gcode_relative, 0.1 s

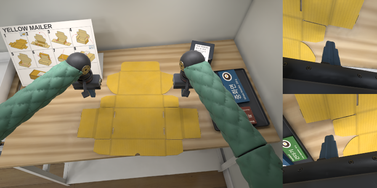R 713 -599 81, 0 0 -100, 24 97 0, 0. L 812 -199 80, 0 0 -100, 24 97 0, 0. Base. Camera 298 -343 832, 52 -8 -85, -22 -97 -4

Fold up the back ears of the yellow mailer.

T1 G91 G1 X0.4 Y0.6 Z-12.3 A0.0 B-0.2 C-0.2 S0.0
T2 G91 G1 X-0.3 Y-1.1 Z-12.3 A0.0 B0.0 C0.0 S0.5
